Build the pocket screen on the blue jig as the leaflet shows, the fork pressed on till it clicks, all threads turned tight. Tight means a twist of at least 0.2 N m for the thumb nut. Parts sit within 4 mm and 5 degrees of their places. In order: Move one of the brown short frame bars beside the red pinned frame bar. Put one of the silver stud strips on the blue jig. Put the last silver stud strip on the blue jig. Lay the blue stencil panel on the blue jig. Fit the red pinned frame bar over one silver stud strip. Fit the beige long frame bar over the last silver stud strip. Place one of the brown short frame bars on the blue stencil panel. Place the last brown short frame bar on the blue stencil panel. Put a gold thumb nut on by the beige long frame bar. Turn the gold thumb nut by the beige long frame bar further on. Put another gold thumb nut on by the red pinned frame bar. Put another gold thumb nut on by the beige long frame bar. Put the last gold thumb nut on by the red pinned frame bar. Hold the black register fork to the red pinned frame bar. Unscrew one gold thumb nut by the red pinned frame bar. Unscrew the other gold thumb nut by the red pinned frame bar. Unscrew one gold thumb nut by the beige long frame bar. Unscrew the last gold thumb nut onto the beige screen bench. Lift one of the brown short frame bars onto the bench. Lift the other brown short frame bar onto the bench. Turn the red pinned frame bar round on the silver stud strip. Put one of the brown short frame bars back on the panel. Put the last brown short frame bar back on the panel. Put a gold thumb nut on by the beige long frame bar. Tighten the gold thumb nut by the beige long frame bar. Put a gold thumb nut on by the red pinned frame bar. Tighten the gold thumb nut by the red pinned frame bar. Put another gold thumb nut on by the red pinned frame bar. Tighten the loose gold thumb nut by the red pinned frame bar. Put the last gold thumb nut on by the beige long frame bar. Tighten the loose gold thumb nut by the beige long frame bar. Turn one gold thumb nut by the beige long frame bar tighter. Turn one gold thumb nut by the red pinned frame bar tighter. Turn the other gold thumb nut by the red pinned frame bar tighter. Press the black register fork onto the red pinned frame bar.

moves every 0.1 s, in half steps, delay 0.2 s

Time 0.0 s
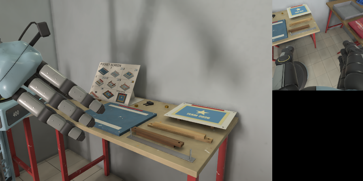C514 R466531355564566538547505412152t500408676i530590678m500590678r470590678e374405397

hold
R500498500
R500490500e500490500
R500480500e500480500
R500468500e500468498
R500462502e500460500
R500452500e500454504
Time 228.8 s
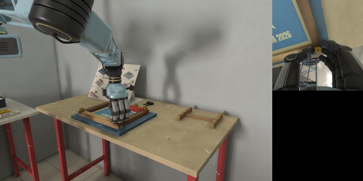C514 R475589476501600498546498411019t500479676i530516677m500522679r470516677e459482369

R498502500498568500500e485542492
R500500500500532500500t500507498
Rt500508497
R498502500t500507498
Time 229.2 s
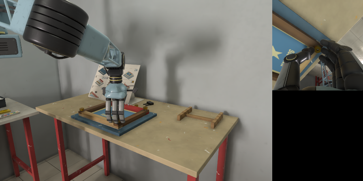C514 R475589476499600498487498401019t500478676i530516677m500521678r470515677e456491367

Rm500491497r500501500
Rt500504499m500494498
Rt500501500m500498500r500501500
Rt500499500i500501500m500501500
hold
Rt500499500i500502500m500501500r500501500
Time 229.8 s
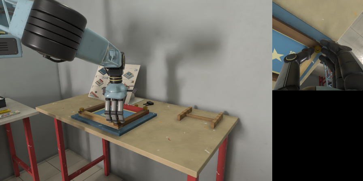C514 R475589476499600498483498401021t500478676i530515677m500521679r470516677e455492367

Rt500499500i500502500m500501500r500502500
Rt500496500i500504500m500504500r500504500
Rt500492499i500509500m500507499r500509500
Rt500494499i500509501m500505499r500509501
hold
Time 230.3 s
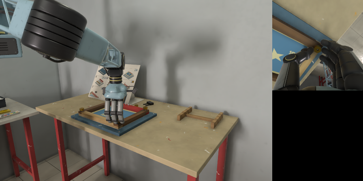C514 R474589476499600498483498401026t500475677i530519677m500524679r470518677e455492367

Rt500499500i500504501r500504501
hold
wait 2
R502480504
R503462512498496498500
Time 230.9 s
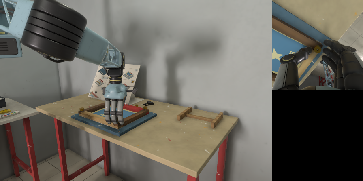C514 R474589476499600498483498401035t500470676i530527678m500528678r470527678e455492367

R509458541499478492500
R514468570498458484500e547474560
R520482587495446473500e555476577
R518494587494444467500e555474583
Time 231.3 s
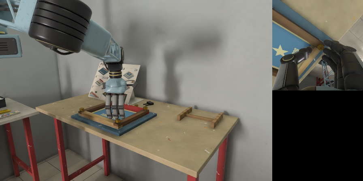C514 R476583481503600498493498400035t500470676i530527678m500528678r470527678e458488370

R515500580492442463500e550472584
R513500574490440463500e546468588
R514500572488438464500e542466589
R516502572484438468500e540466591
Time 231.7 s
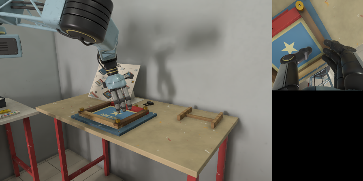C514 R480581498526596499531490406035t500470676i530527678m500528678r470527678e469482386

R516502572481438476500
R518500573478438481500
R520498573475436487500e525446594
R518498571473436493500e522442591
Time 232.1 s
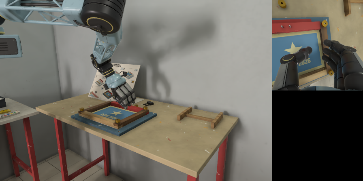C514 R483581513545589503564470429035t500470676i530527678m500528678r470527678e477475405

R520498573472436497500e515440592
R518502573472436499500e510446588
R519496575473436505500e505444581
R520498569472440513500e501446577
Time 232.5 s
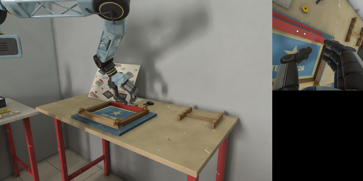C514 R487582528547588507585457472035t500470676i530527678m500528678r470527678e482463425

R523496565476446519500e497440574
R519498561479452522500e494448570
R518498556483456524500
R516496552485458524500
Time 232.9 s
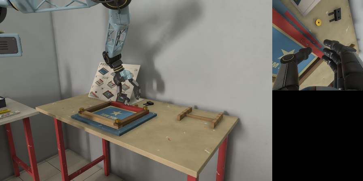C514 R491582542536593507592463516035t500470676i530527678m500528678r470527678e482452442

R516496550485460526500
R516502552487460527500
R518514556489460527500
R518526554491460525500
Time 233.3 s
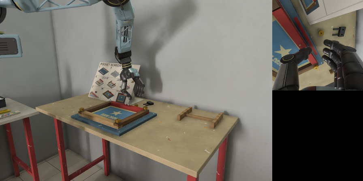C514 R494581553518598504587482546035t500470676i530527678m500528678r470527678e481448453

R513542544494462519500
R509554529496468514500
R502554514497482506500
R502542504500494500500
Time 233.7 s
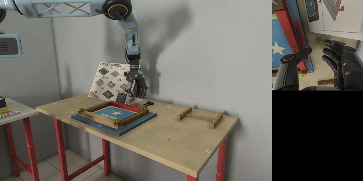C514 R496588563501600501573499568035t500470676i530527678m500528678r470527678e481459462

R500524502
hold
hold
hold
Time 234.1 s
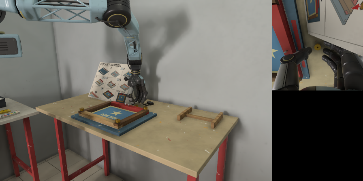C514 R497595564500600500570500572035t500470676i530527678m500528678r470527678e481467465

R500502498
R498506498e501510494
R498510498
R498512498
R500512500
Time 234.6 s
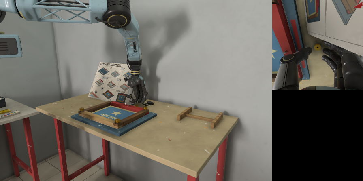C514 R497596564500600501570499572035t500470676i530527678m500528678r470527678e481468465

R500512500
R500512500
R500512500
R498510500
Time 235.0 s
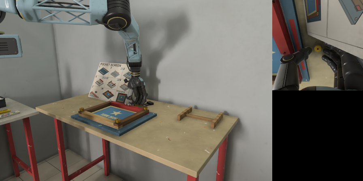C514 R497598564500600500570500572035t500470676i530527678m500528678r470527678e480470465

R500510500
R500508500
R500508500
R500500500t500501500
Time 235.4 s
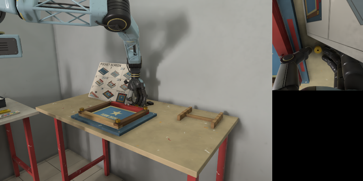C514 R497600564500600500570500572035t500470676i530527678m500528678r470527678e480471466

hold
hold
hold
hold
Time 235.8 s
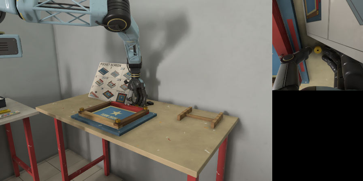C514 R497600564500600500570500572034t500470676i530527678m500528678r470527678e480471466

hold
Rt500503500i500497500m500497500r500498500
Rt500505500i500495500m500495500r500496500
hold
Rt500505500i500495500m500495500r500496500
Rt500505500i500495500m500495500r500496500
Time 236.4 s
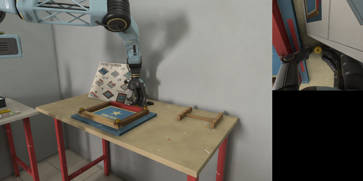C514 R497600564500600500570500572029t500473676i530524678m500525678r470525678e480471466

Rr500496500
Rt500501500i500499500m500499500r500501500
Rt500505498i500499499m500498499r500499500
Rt500509496i500497498m500496498r500498499
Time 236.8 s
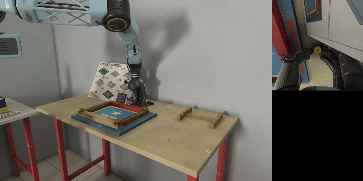C514 R497600564500600500570500572022t500477676i530519678m500522678r470520678e480471466

Rt500511496i500496499m500494498r500496499
Ri500496499m500492498r500496499
Rr500497499
Rm500490497
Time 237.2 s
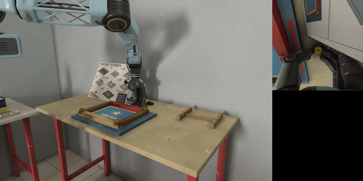C514 R497600564500600501570499572019t500481674i530516677m500523678r470518677e480471466

Ri500498500m500489497r500498500
hold
R500498500
R500482500
R500462500500498500500
R500430498500494500500
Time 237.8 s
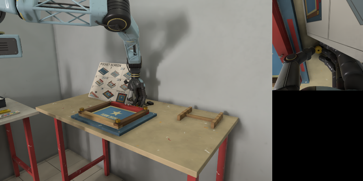C514 R497600564500600501570499572019t500481674i530513676m500523679r470516677e480471466

R497410492500488502500
R482420464502474500500
R462450433504458500500t500507498m500488496
R427478451506446501500
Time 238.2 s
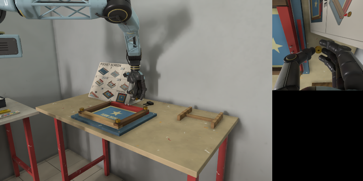C514 R496586563500600501565499576019t500481674i530513676m500523679r470516677e481463463

R400490494506440501500
R379500532504436500500e498498518
R378502540504438498500t500506499e496500534
R387500535504446498500e496500538
